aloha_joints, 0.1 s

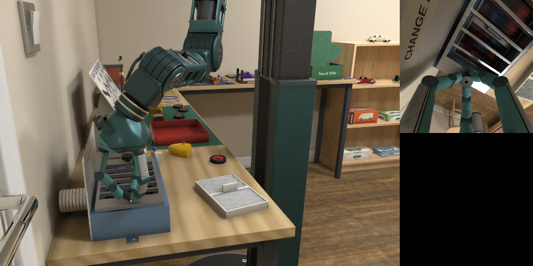R joints -66 18 78 -34 -75 -120, 314 377 89, 0 -1 -100, -99 -15 0, 20, tips 0 -19 151, 16 9 152, -15 9 152. Torso joints 809. Base. Camera 251 997 401, -12 -95 -30, -99 12 0
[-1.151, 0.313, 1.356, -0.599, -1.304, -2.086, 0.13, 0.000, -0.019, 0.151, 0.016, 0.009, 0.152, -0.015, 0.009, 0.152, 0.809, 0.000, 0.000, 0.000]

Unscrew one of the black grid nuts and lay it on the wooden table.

[-1.089, 0.240, 1.470, -0.340, -1.093, -2.608, 0.03, 0.000, -0.008, 0.147, 0.001, 0.000, 0.144, -0.001, -0.001, 0.143, 0.809, 0.000, 0.000, 0.000]
